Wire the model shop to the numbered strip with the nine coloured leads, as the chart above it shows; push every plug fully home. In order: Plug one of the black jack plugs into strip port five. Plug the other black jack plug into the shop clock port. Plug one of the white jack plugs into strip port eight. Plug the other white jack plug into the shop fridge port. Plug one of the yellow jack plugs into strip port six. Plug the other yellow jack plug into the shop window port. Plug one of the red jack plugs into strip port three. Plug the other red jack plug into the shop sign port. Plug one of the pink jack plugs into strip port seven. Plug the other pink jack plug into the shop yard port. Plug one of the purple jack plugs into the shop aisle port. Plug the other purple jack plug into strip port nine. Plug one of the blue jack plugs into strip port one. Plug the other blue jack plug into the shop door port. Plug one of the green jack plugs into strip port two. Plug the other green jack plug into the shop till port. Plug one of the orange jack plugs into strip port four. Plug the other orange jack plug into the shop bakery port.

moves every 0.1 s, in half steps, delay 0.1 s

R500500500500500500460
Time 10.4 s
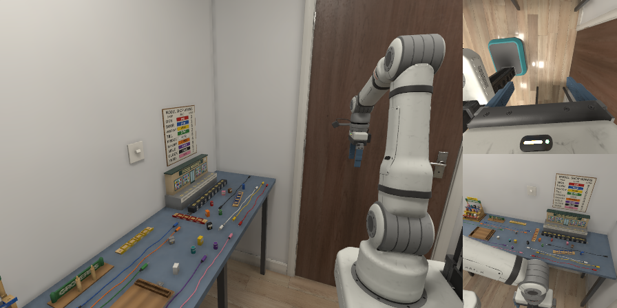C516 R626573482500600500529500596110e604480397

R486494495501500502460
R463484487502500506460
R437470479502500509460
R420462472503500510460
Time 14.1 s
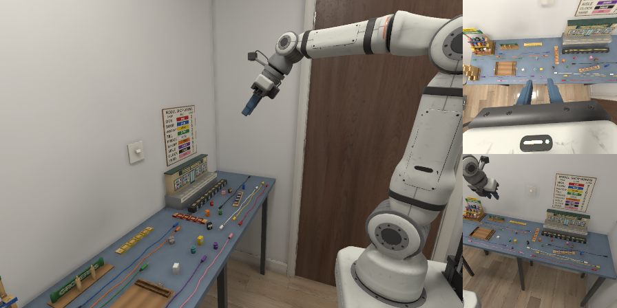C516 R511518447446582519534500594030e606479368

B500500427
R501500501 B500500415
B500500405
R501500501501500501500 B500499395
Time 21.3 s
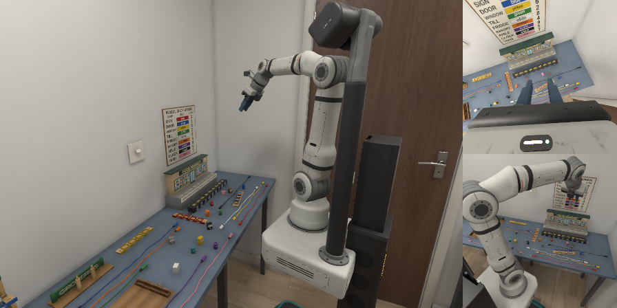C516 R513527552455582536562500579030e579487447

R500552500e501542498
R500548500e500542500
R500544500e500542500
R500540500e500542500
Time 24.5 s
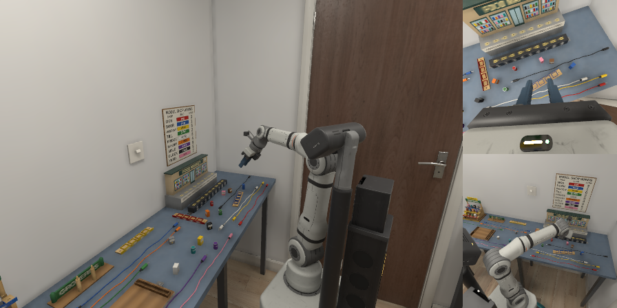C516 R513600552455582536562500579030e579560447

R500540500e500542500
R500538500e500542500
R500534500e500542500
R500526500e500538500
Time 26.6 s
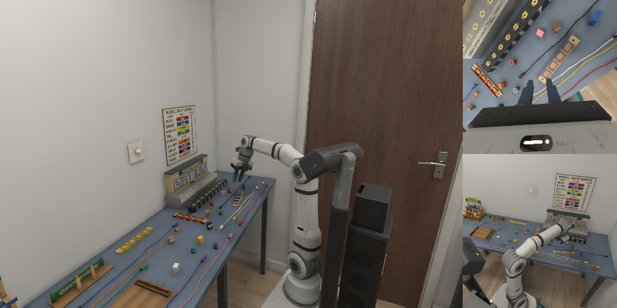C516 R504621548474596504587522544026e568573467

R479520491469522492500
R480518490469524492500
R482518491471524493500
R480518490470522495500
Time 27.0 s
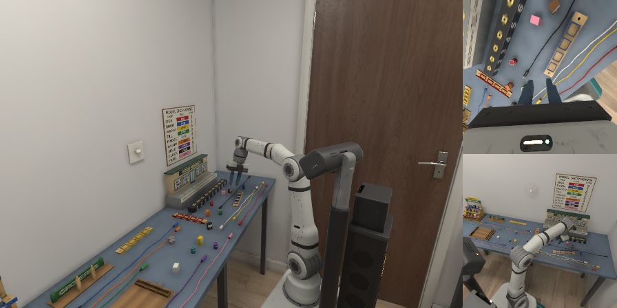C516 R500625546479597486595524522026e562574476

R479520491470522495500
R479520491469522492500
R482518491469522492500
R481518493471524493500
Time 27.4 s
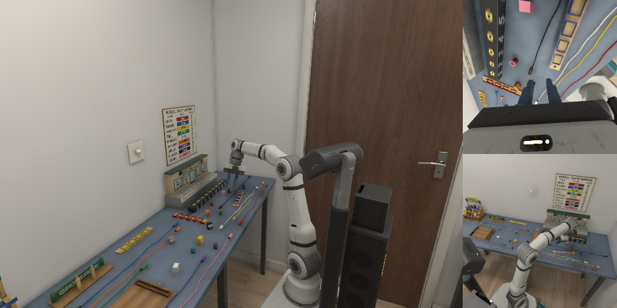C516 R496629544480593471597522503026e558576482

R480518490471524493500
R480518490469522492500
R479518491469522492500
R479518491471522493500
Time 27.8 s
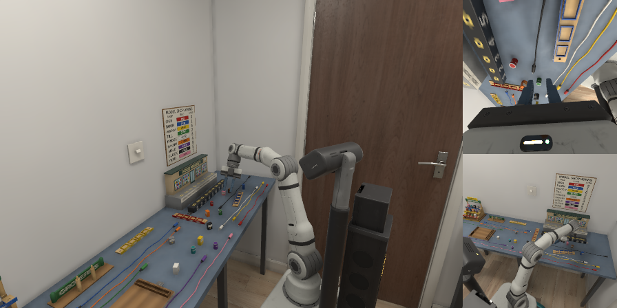C516 R491633542478585452597514479026e553580491

R480516490473522494500
R484516492473520494500
R485512493477516495500
R489508495483512496500
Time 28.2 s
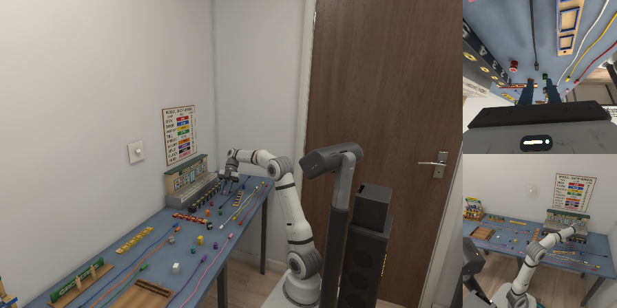C516 R487637540473575440593503463026e550583496

R494504498491508499500
hold
R500500500
hold
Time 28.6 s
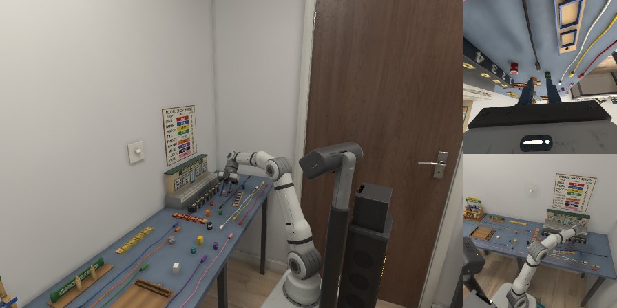C516 R486638539471572437591500458026e550583497

hold
R494514491500496500500
R489530484500494500500
R488544478500492500500
R490546479500492500500
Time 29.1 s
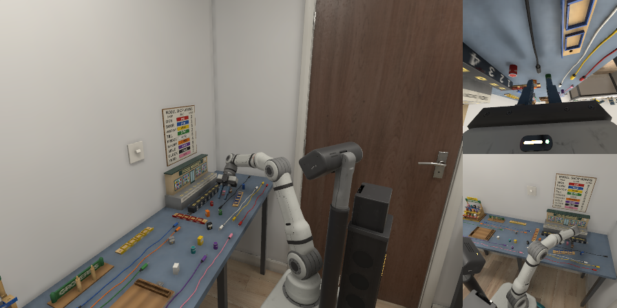C516 R484643536473572436592500462026e549583496

R491544487500494500500
R496538495
R499526497
R501516498
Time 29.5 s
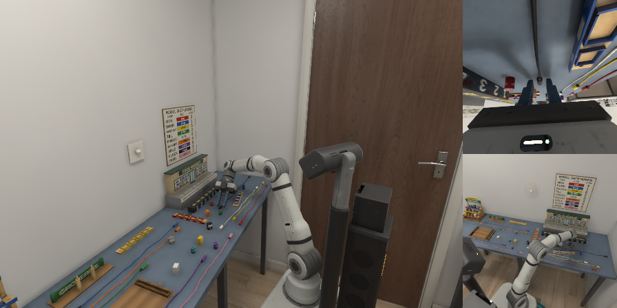C516 R483651535475572435593500465026e547584497

R500508500
R500510500501500498475
hold
hold
hold
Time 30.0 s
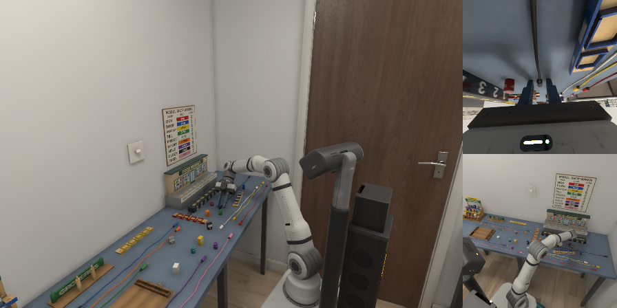C516 R483651535475572435593500465019e547584497

hold
R497508501500500500500
hold
hold
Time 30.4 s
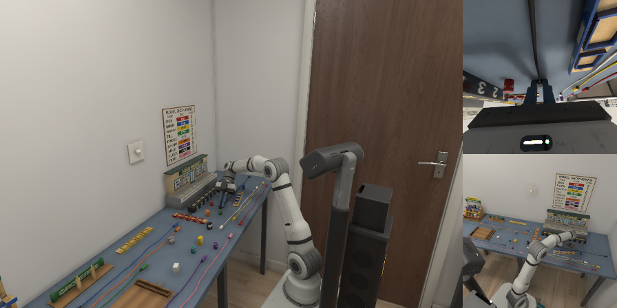C516 R483651535475572435594500465011e547584498

R497494501504498500500
R499478502508498503500
R502456504512494508500
R505442508517492511500
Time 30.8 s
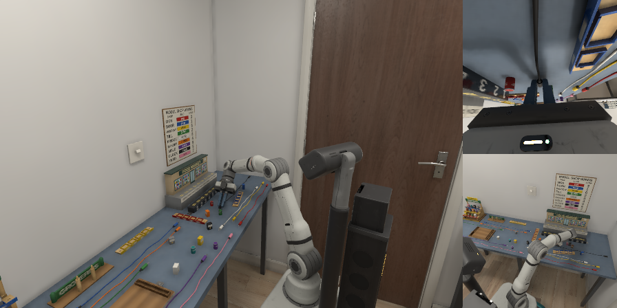C516 R483650535475573436594502466011e548584496

R507434512522488514500
R509426513525486516500
R509424515530484517500
R507426514530484517500
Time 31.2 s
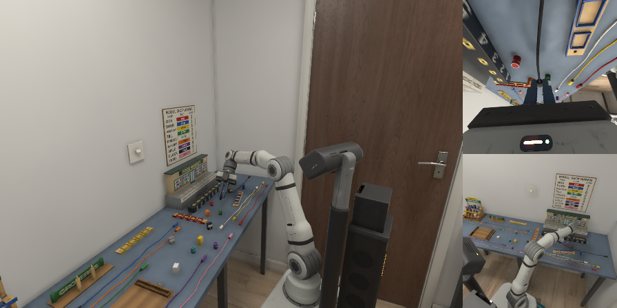C516 R485634538472581448596518477011e553580489

R507426514530484517500
R508426517531484515500
R509424515531484515500
R509424515531484515500
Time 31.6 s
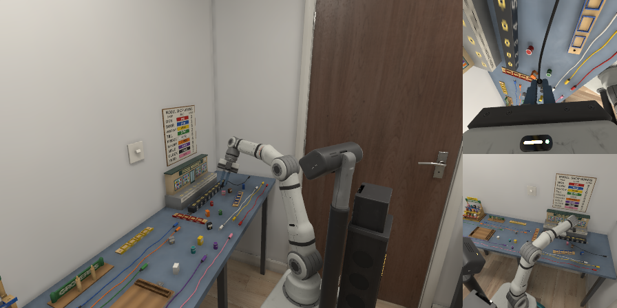C516 R486620541468587462595531492011e555578485

R509426515531484515500
R508426517532484513500
R506426516532484513500
R504428517532482513500
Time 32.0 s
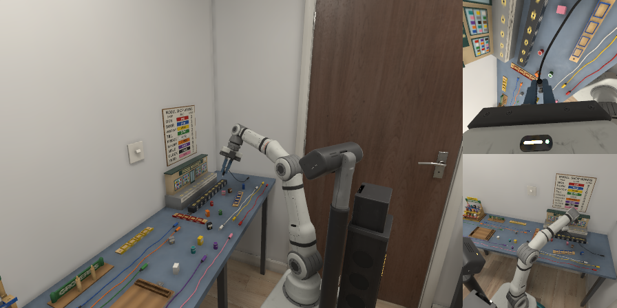C516 R488601545462590480590541515011e559576481

R497430519533482512500
R485438526531482511500
R469450533531482511500
R457464537531480511500
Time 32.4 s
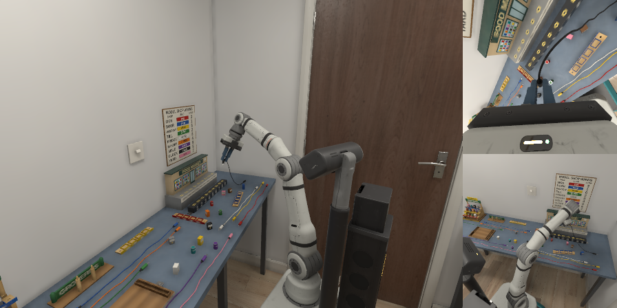C516 R487588549456590494584543534011e558576482

R451486540531480511500
R450510544530480509500
R458540547530478509500
R464564546531478508500
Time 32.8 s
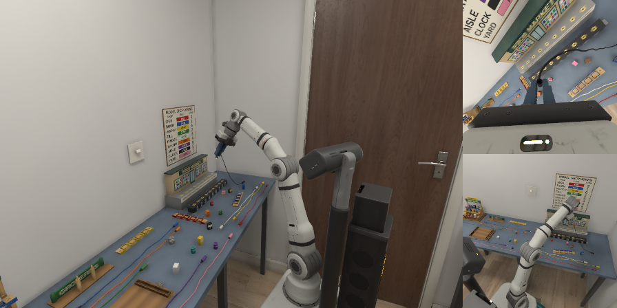C516 R476586559449586508573537558011e554578486

R471580545532478506500
R472590544532478506500
R475594543532478506500
R480592539532478506500
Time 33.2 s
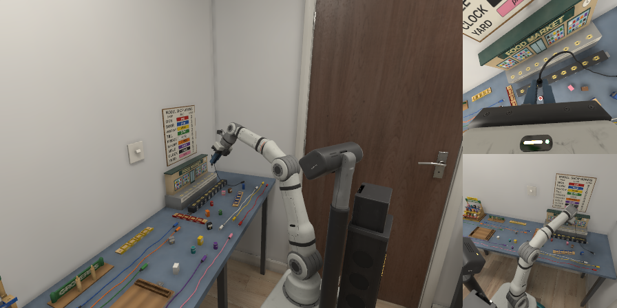C516 R470603568443580518559525577011e555577483

R487586527530480505500
R494580513527480506500
R498570499526482505500
R502564494521486504500
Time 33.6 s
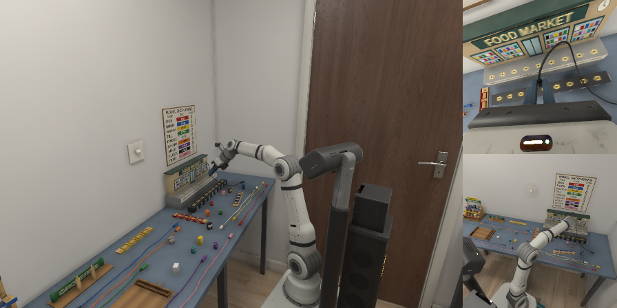C516 R467621573437573525545509589011e557576481

R497556493515490503500
R496548500509494501500
R496538500
R498528499500498500500
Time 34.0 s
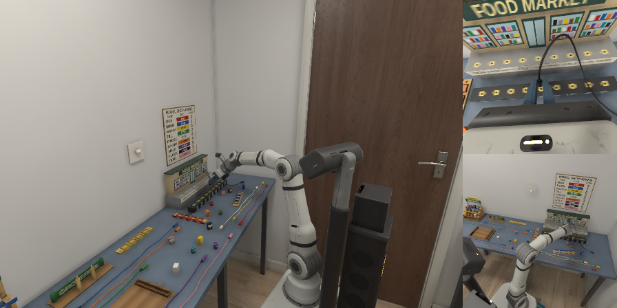C516 R466633573434569528539500592011e558576480

R500514500
hold
R500500500
hold
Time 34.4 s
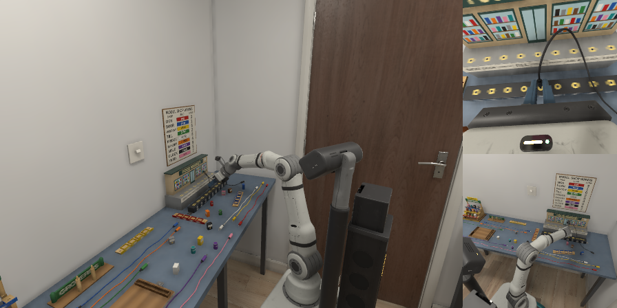C516 R466635573434569528539500592011e557576481

hold
R500506500
R500514500
R500518500
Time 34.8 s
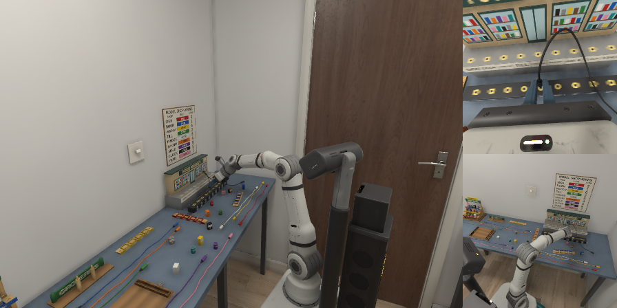C516 R466636573434570528539500592011e557576481

R500520500
R500522500
R500526500499500497500
R499532502499500494500
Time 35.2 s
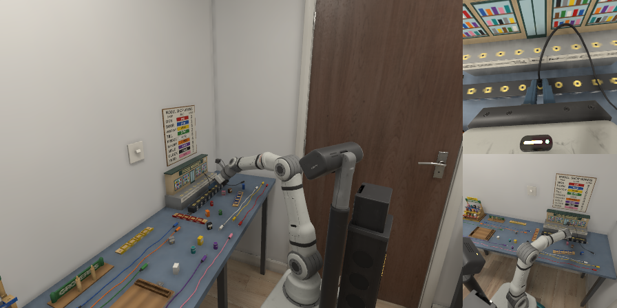C516 R466640572433569528539500592011e557576482

R497530501497500493500
R499528502
R499518502498500496500
R500510500498500499500
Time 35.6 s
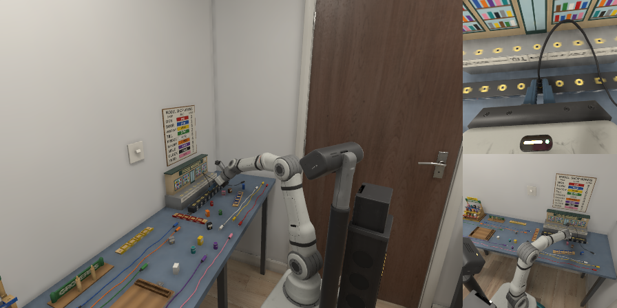C516 R466642572434570528539500592011e556577482

R500502500500500500500
R500500500
hold
hold
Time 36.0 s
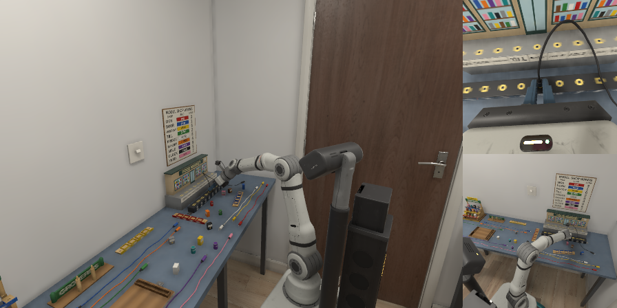C516 R466642572434570528539500592011e557577482

R502500501500500500511
hold
hold
hold
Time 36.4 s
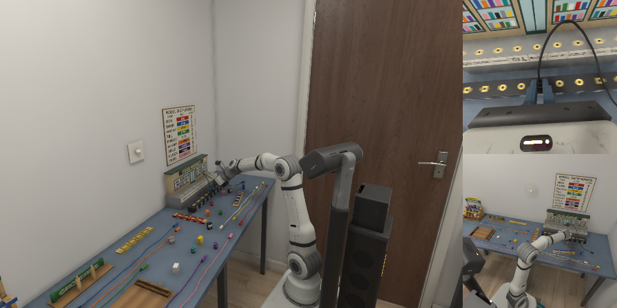C516 R466642572434569528539500592017e557577482

hold
hold
R510488495
R521476490
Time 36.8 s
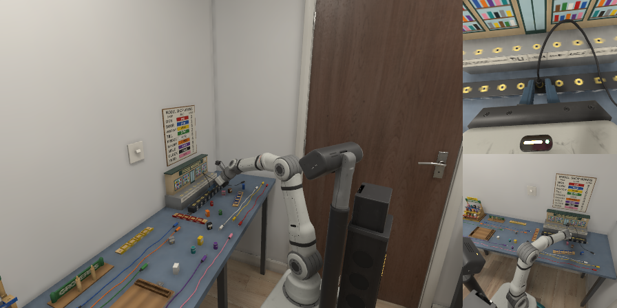C516 R467641572434570528539500592022e557576481

R533464486500498496500
R536460485501494491504
R537456483504488486500
R536456485506484480500
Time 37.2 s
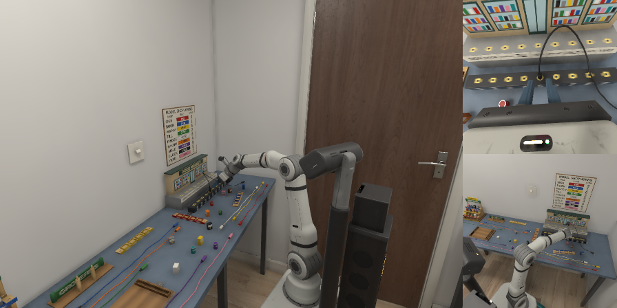C516 R474633569437573526534496594026e561574476

R535458487506480475500
R531460492507478471500
R530466498508478469500
R527474506508478469500
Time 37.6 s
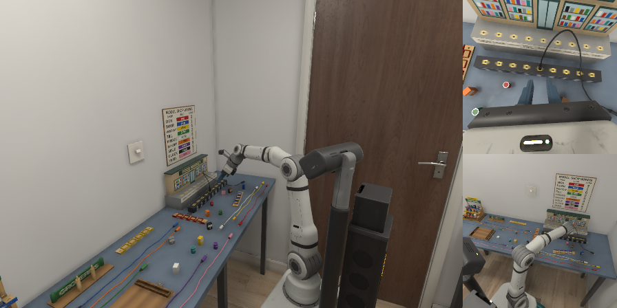C516 R481624567449583521517486597026e562574476

R527482517507476471500
R527490529507476471500
R527496539508476469500
R527500543508476469500
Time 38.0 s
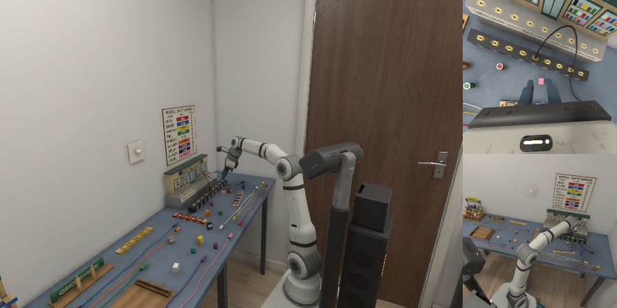C516 R487621573465592518496479598026e557577483

R526502545508478469500
R527500543509478470500
R527500543509476470500
R528500544507476471500
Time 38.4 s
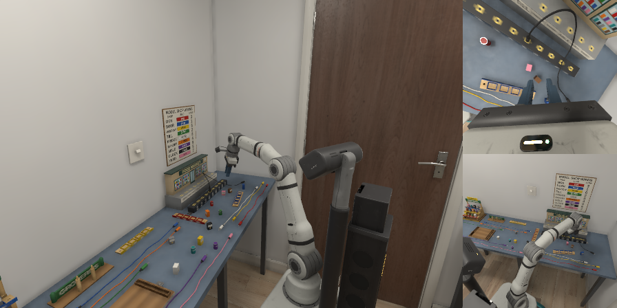C516 R493621582483597519474477594026e552581493

R527500546507478471500
R527500546509478470500
R527500543509476470500
R527500543509476470500
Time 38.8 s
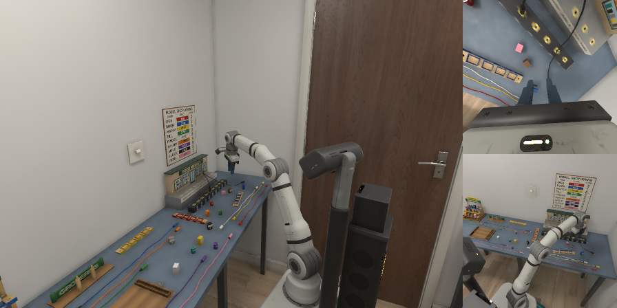C516 R499622592500597523453480586026e546586501

R527500546509478470500
R526500545508478469500
R526498545508476469500
R527498543509476470500
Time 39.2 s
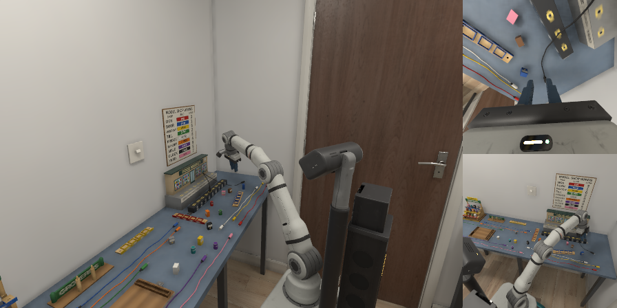C516 R505621602517594530435488575026e542591507

R527498543508478472500
R525500540507480474500
R521500535507484478500
R515498524506488483500
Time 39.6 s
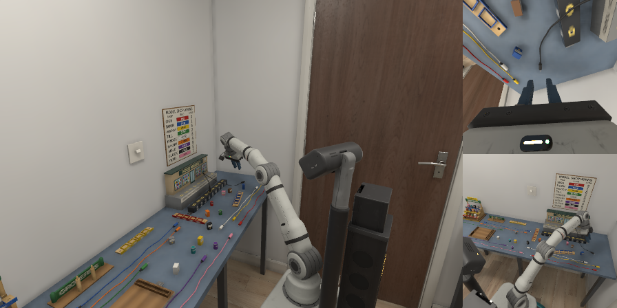C516 R510621610529588538423498564026e540594511

R507498514
hold
R502498501500500500500
R501500498
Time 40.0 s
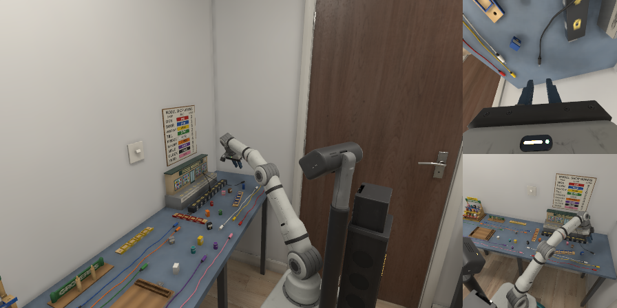C516 R511621612532586540421500562026e540595512

hold
hold
hold
R505524510504504498500
R512548522506510494500
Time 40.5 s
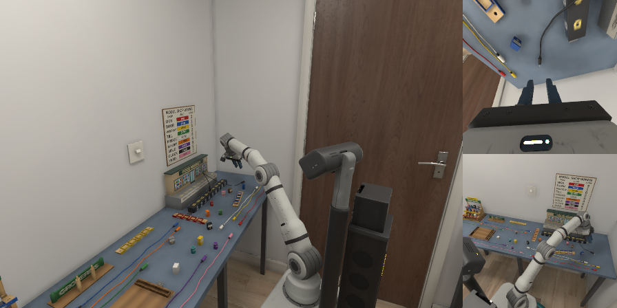C516 R511621612532586540421500562026e540595511

R518572531508514491500
R522582533511518490500
R519584529510518492500
R516576522507514493500
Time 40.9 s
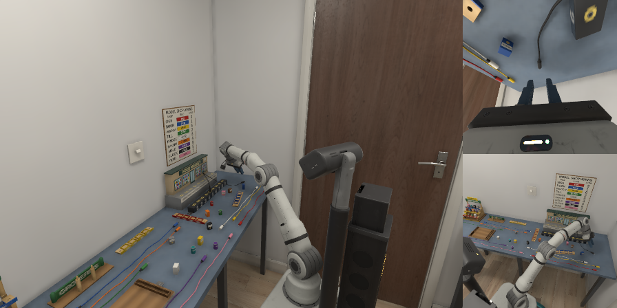C516 R515638618542581542429500570026e539598515

R513560513506510494500
R507550507
R503534502501502498500
R502522501
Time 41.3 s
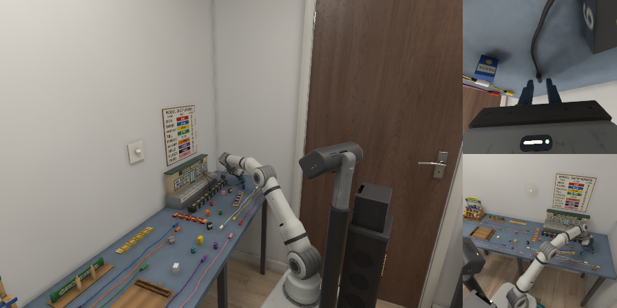C516 R517650621547578542433500574026e538600516

hold
R500506500
R500506500500500500475
hold
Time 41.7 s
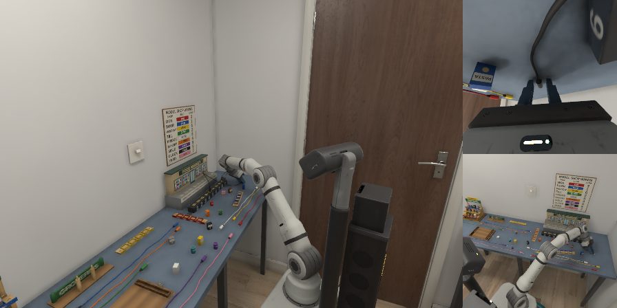C516 R518651621547577542434500575026e538600516

R499506502499500502500
hold
hold
R499506502
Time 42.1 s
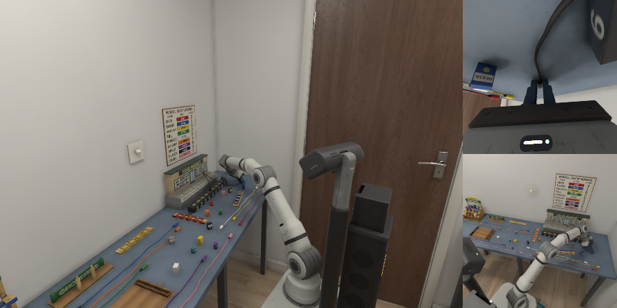C516 R518651621547577542434500575011e538600516

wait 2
R499492502500500504500
R499476502502502508500
R500454500503506514500
R499442497504508519500
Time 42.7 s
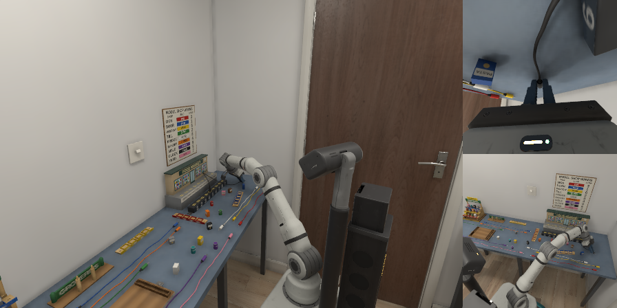C516 R517647621544580542435496576011e539599516

R498436499507510526500
R498432499508512531500
R500430500506514535500
R500430500506514535500
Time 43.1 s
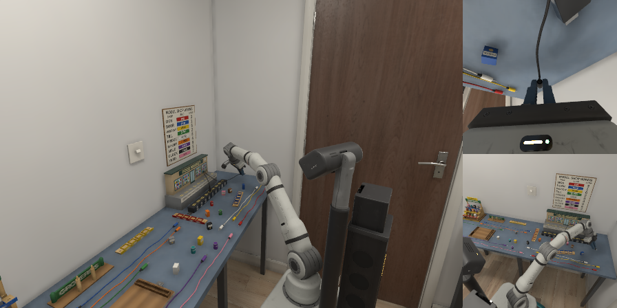C516 R517632621529586543446478581011e543596514

R497430501508514536500
R498428499508514536500
R500428500506514535500
R497428501506512535500
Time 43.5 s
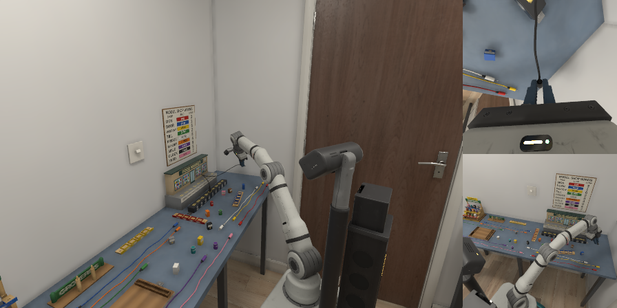C516 R517617621511589545463461584011e547594514

R497428501506512535500
R498426499506512535500
R493434500505512537500
R483444496502512537500
